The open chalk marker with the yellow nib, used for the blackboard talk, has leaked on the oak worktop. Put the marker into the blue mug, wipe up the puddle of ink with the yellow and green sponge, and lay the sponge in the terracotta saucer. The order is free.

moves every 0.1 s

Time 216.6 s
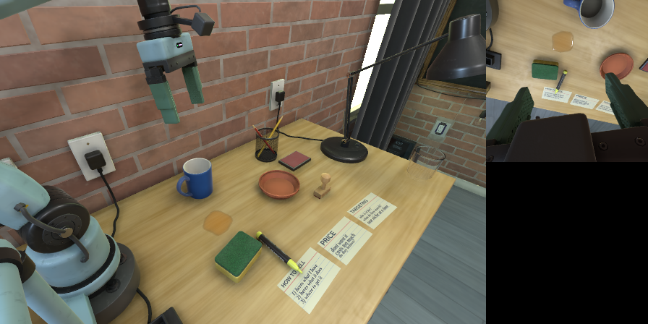C534 R470546361516599494529501596094

R500500500500500500494
R501502499501502500500
R502505497502505499500
R504509493503509499500
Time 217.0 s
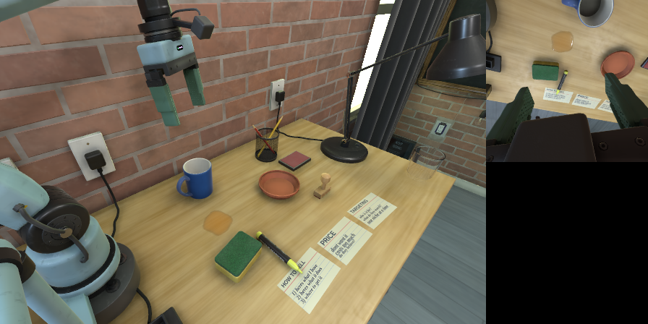C534 R471548360516599495534499594088

R506514490505514498500
R508516489507517498500
R508518488507518498500
R509518487507519498500
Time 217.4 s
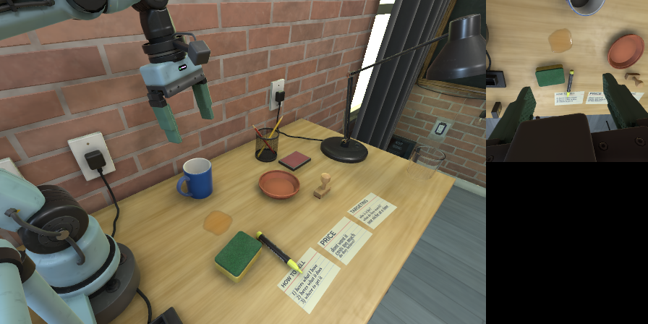C534 R474554355518598500555490583088

R509518487507519498500
R508517487508519499500
R508518487508518499500
R508518487507518499500
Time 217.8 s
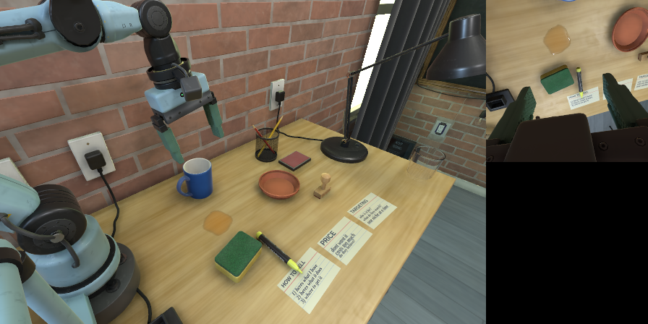C534 R477561351520598506572481567088

R509518487507518499500
R508518487508519500500
R508518487508519500500
R508517487507519500500
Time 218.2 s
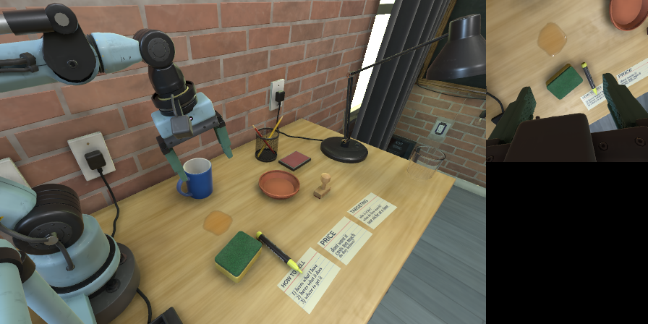C534 R481569345523597511588474540088

R508518486506518500500
R508518486506518501500
R508518486506519501500
R507518485506520501500
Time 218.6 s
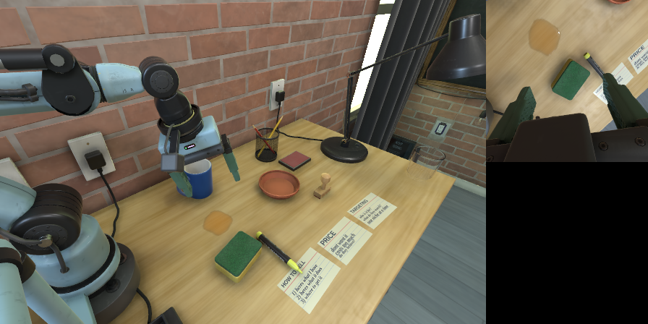C534 R484577339525596513595473513088

R507519485506519501500
R507518485505519501500
R507518485505519501500
R507518485505519501500
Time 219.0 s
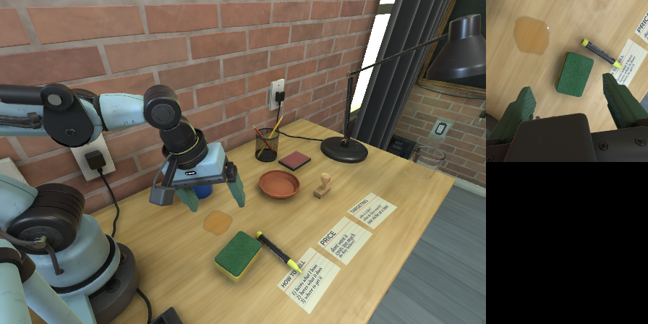C534 R487584333527595514596475485088

R507519485506519501500
R507519485506519501500
R507519485506519502500
R507517485505518502500
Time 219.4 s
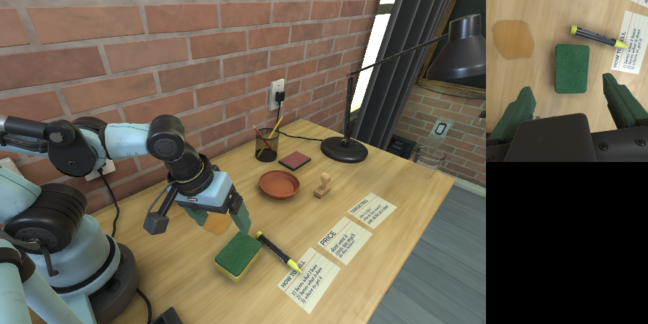C534 R490592327529595514588479458088

R506516486505517501500
R505513489504514501500
R503509492503510501500
R502505496501505500500
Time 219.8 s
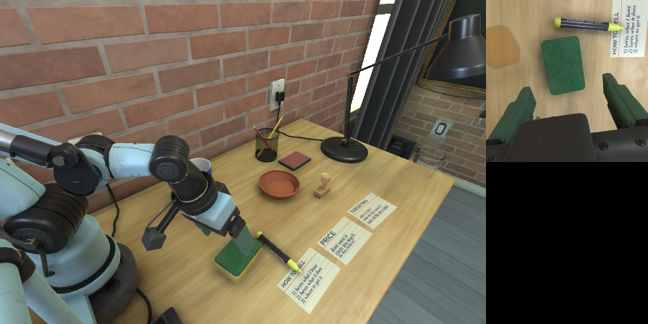C534 R492596323530594514580483443088

hold
hold
R500501500
R501506502
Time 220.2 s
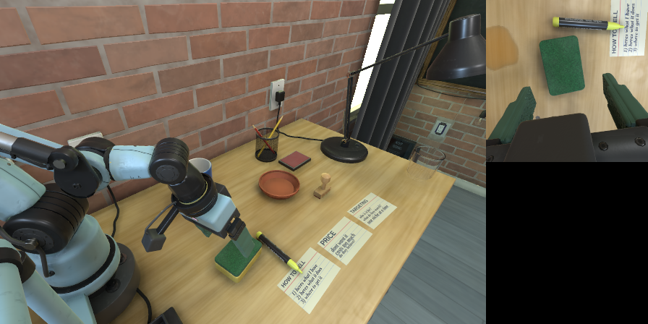C534 R492597323531594514579482442088

R502514504
R505524506
R507531506
R508532506
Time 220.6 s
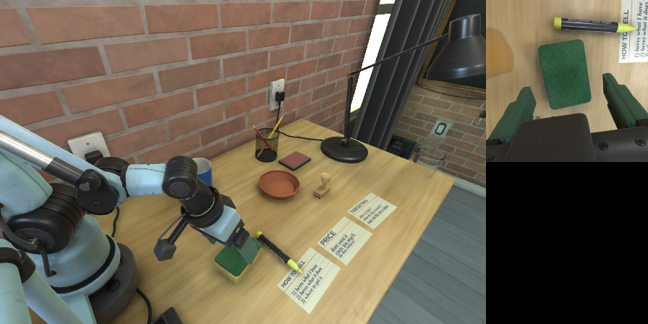C534 R494608325531594514579482442088

R508529505
R507522503
R504515502
R501507501
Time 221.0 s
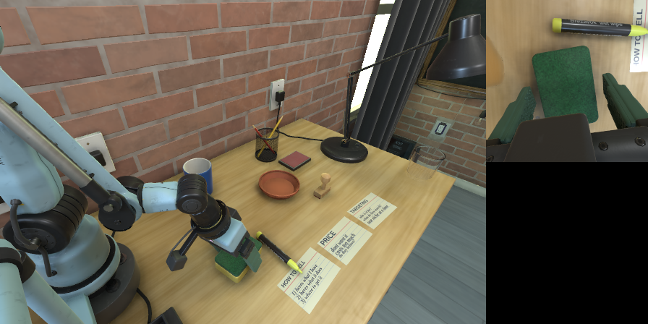C534 R496616326531594514579482442088

hold
hold
R501500500500500500460
R501500500500500500460
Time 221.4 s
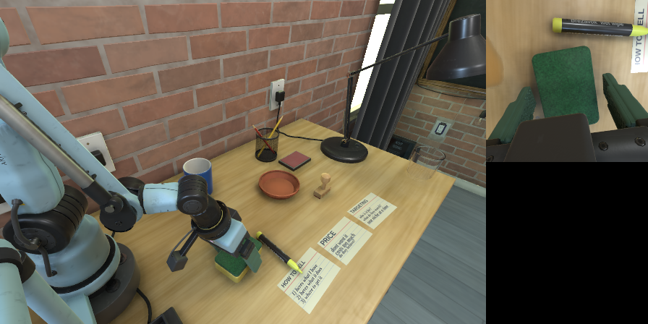C534 R497616326531594514579482442088

R500500500500500500460
R500500500500500500463
hold
R500500500
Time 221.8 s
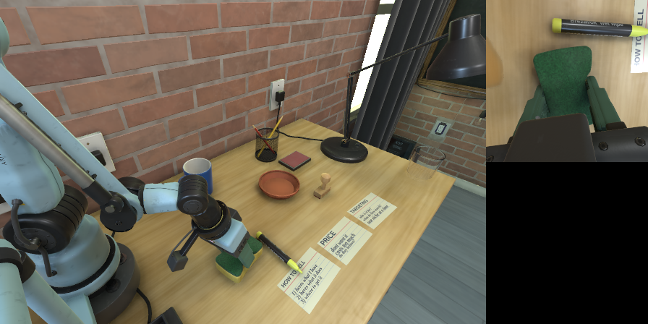C534 R497616326531594514579482442049

R500499500
R500493500
R500486502
R498481510499498501500
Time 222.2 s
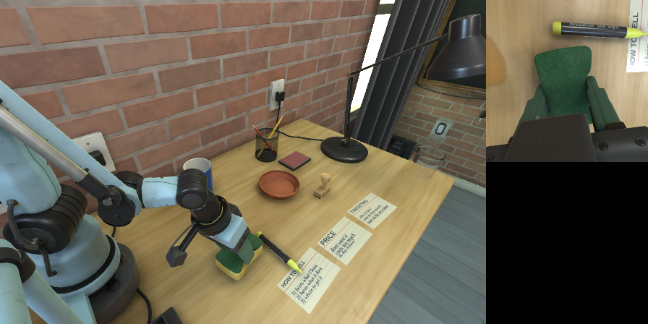C534 R496612327531594514580482442048

R495480522498495501500
R492488538498490500500
R490498550500486500500
R490503550502486500500
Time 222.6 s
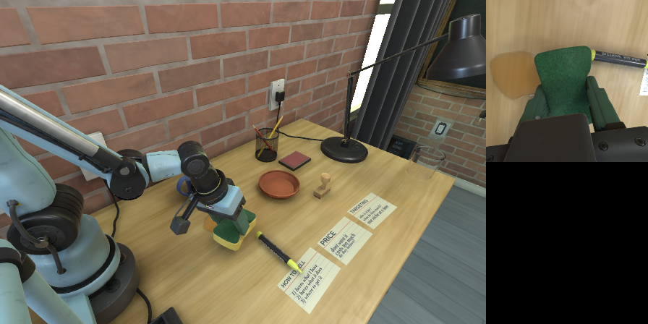C534 R493608343528595516587482455048

R491503541503488500500
R495502524
hold
hold
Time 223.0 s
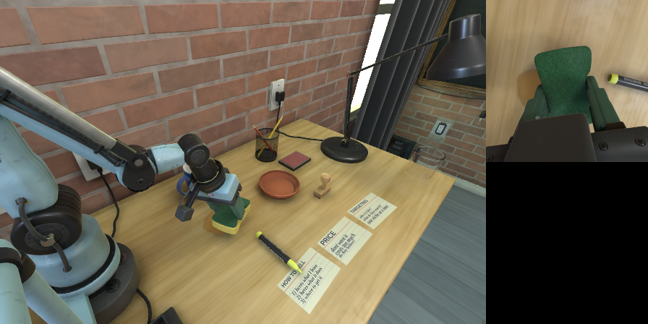C534 R491609351527594520591482461048

hold
R500505500
R500511500
R499517501
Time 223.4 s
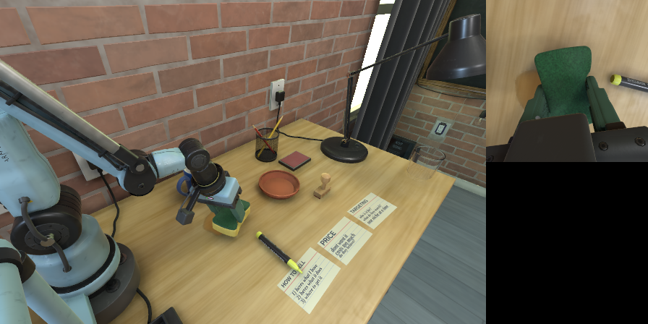C534 R491612351527594520590483461048

R495519502
R486514506
R477506509
R471502511
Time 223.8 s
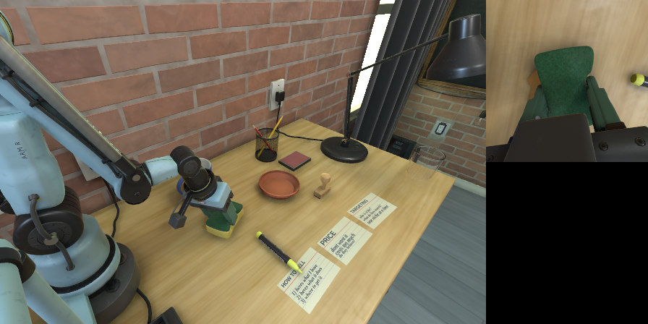C534 R485616354527594520590482461048

R470501510
R471501505
R476501499
R493501493
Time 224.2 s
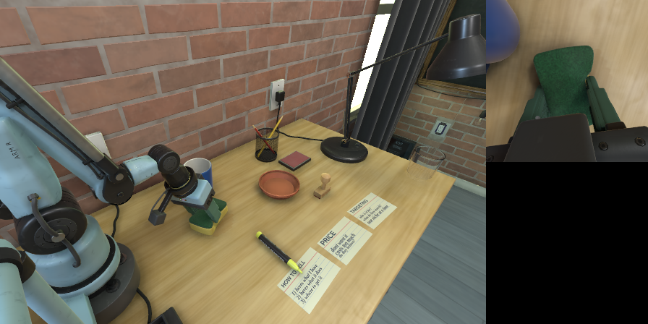C534 R475616355528594520590482461048

R510501489
R523501487
R528500487
R530499487
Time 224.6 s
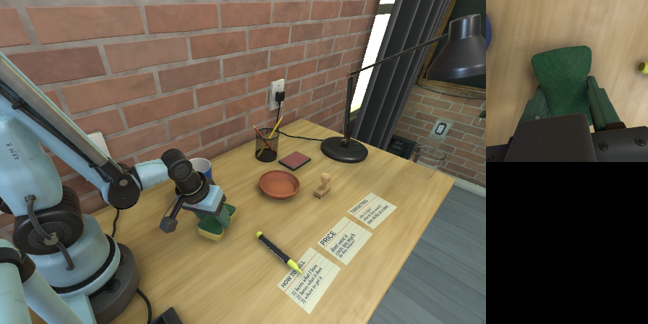C534 R484616351527594521591483461048

R528496488
R521485492
R514474499
R514468509500500499500
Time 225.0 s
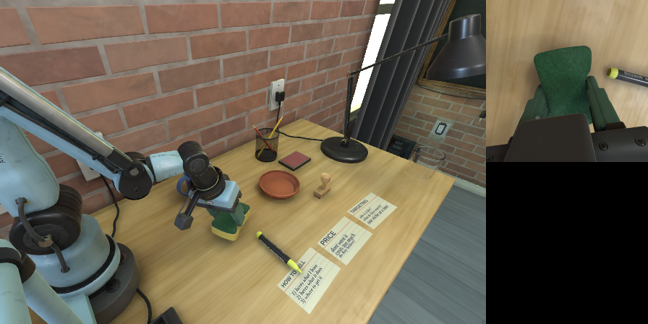C534 R492609349526594520591483461048

R519467519
R526468529
R531472535500500499500
R535479538
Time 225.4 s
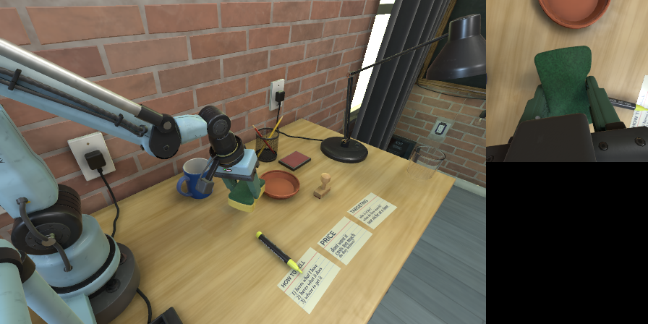C534 R503597361527594520590482461048

R536486539
R536494540
R536501540
R535509539
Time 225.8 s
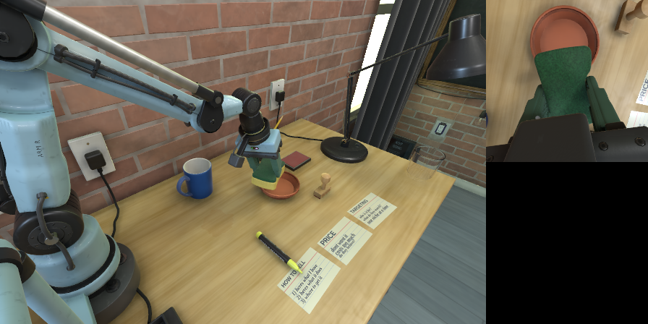C534 R517595377527594520590482461048

R533514537501499500500
R526514529
R517510519
R508505509500500500500
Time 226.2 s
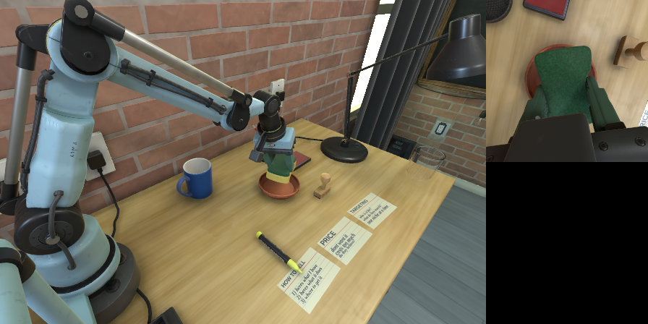C534 R527600387527594521591482462048

hold
hold
R500500500
hold
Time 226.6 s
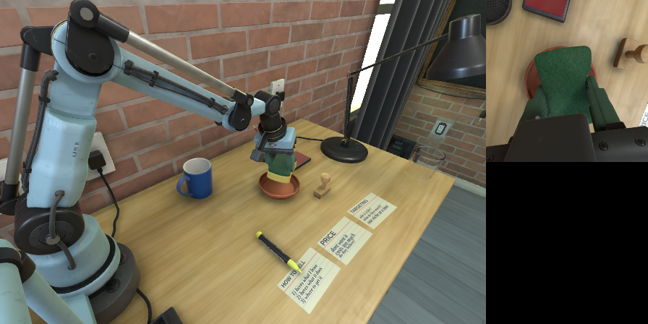C534 R527600387527594520591482462048

R500504500
R500511500
R500520500
R500526500
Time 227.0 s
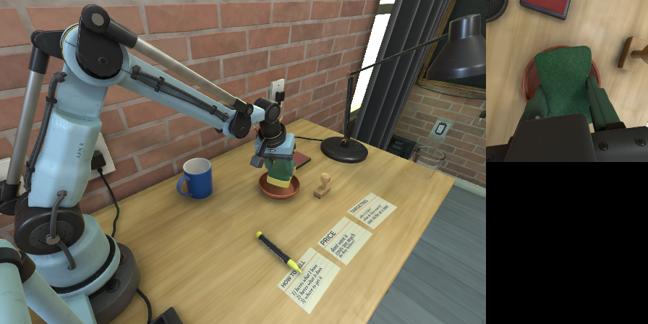C534 R527606387527594521591482462048

R500525500
R500519500
R500511500
hold
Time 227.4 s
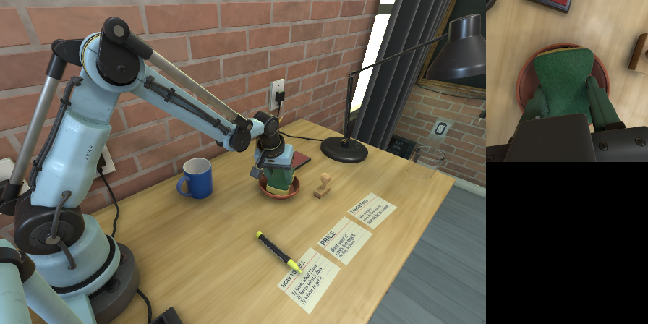C534 R527613387527594521591482462048

hold
hold
R500501500500500500524
hold
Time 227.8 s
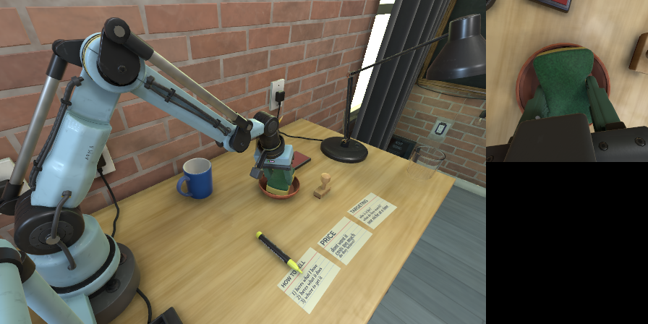C534 R527613387527594521591482462048

R500500500
hold
hold
hold
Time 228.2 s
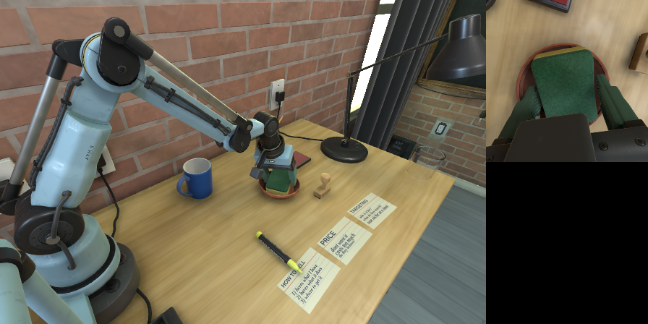C534 R527613387527594521591482462072

hold
hold
R499496499
R497490498
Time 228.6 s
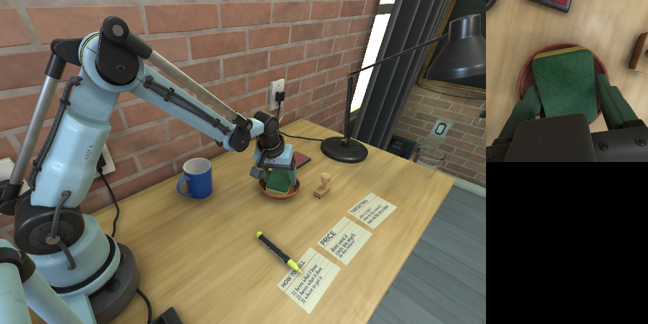C534 R527612387527594521591482462072

R494480496
R492469494
R490466490499498500500
R490471486497494499500
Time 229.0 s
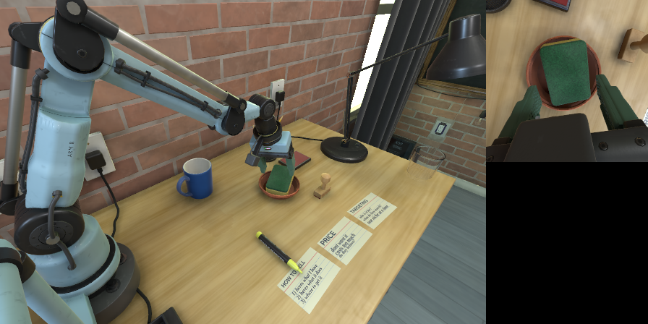C534 R523600384527594520592482464072

R490481482494489498500
R491492478492485497500
R491500476491483496500
R491503475490483496500
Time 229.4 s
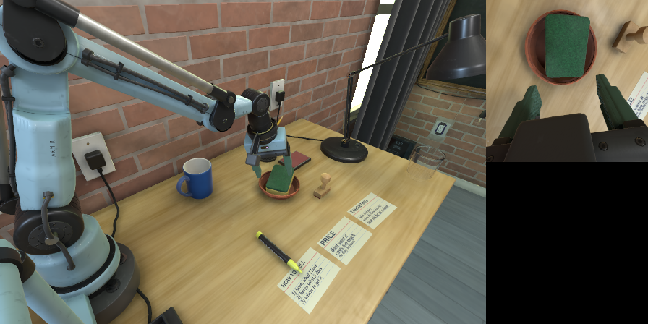C534 R519597375527595515596475486072

R490504476489483497500
R491503476489483498500
R491503476489483499500
R491503475488483500500
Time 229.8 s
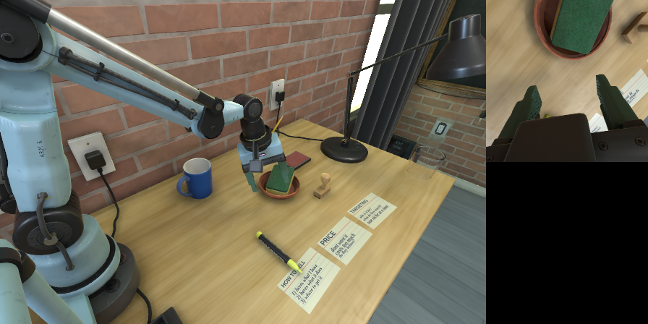C534 R516598367527596509595472510072

R491503476487484500500
R491502477487485500500
R491502477486485501500
R491502477486485502500
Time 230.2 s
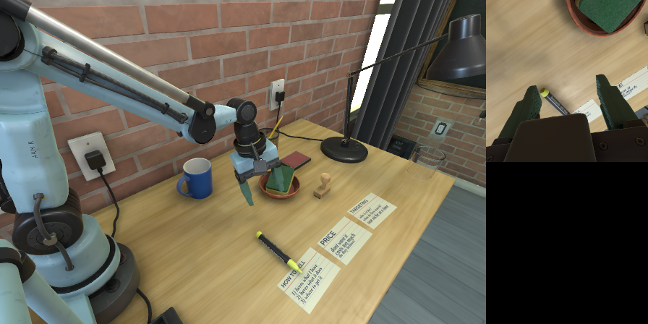C534 R512599356526596495589478539072

R492502478486485503500
R491502478486486503500
R491502478486486504500
R492502479487487504500
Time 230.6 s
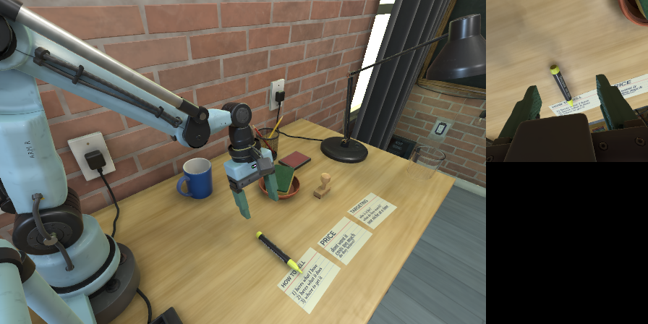C534 R508600347524595482580491559072

R494501483489489504500
R496501489492493502500
R497501494495496501500
hold
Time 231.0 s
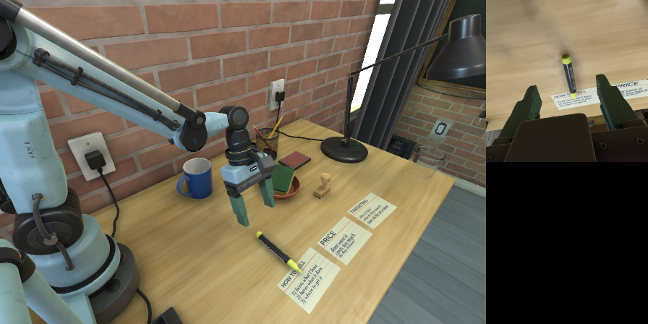C534 R507601343523594474574500567072

R500500499
hold
hold
R502506499500500500468
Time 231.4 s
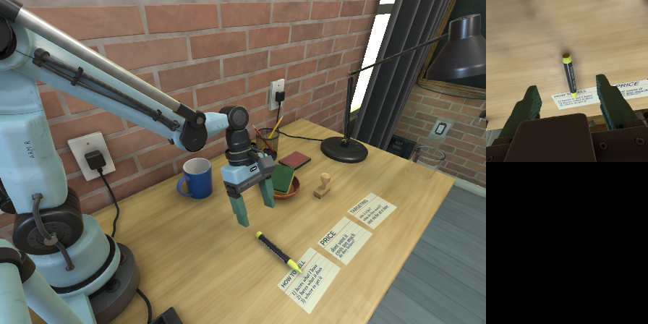C534 R507601342523594474574500567072

R504514497
R507524494
R509531492501501500500
R508531492
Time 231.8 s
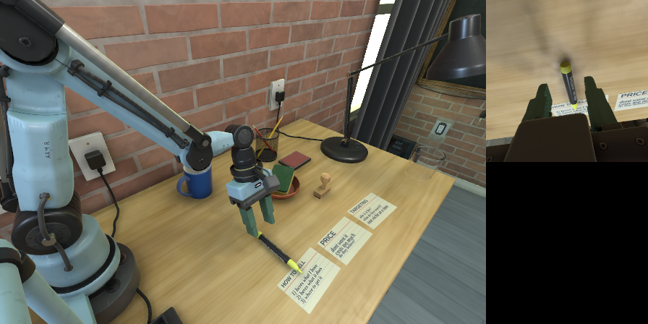C534 R510611340523594475575500567040

R506525493
R505518495
R503512497
R501506499
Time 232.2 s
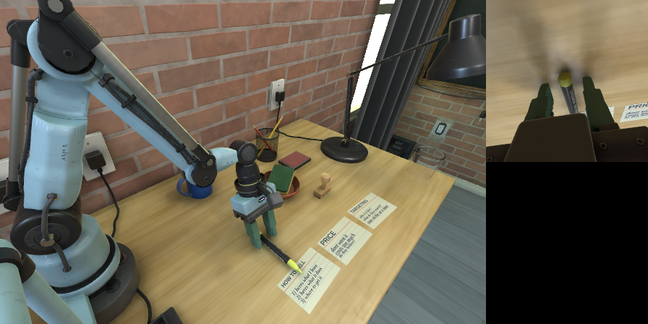C534 R512618338523594475575499566040

hold
hold
R500500500500500500460
hold
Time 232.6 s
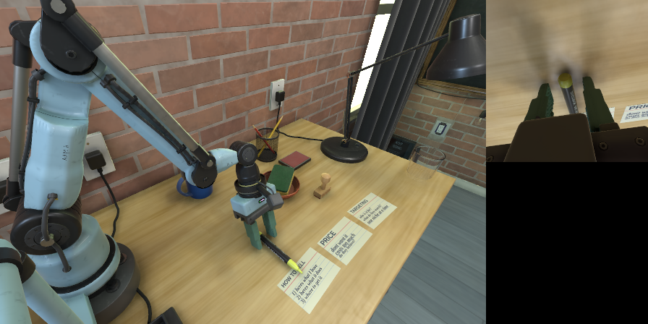C534 R512618338523594475575499566040

hold
hold
hold
hold
